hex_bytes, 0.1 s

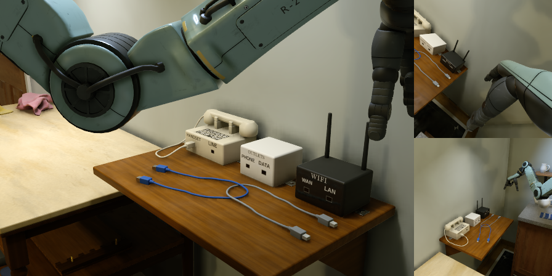R 245 157 552, 0 100 0, 66 0 75, 81, tips 20 -13 147, 20 121 150, 8 52 92, -13 48 80. Camera 424, 0 32 95, 100 1 0

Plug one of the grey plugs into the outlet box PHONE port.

81782E81A8027EB7F257D80181F8068007DA800800800800800800800
